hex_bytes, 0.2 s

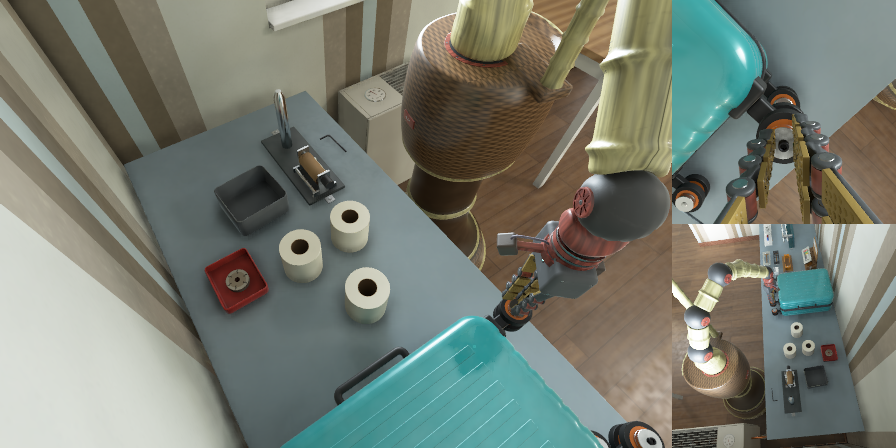R 305 609 251, 0 100 1, 17 -1 99, 16. Base. Camera 828, -1 83 56, 100 2 0

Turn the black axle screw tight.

7FB7DA80B8097EE245E1D800800800
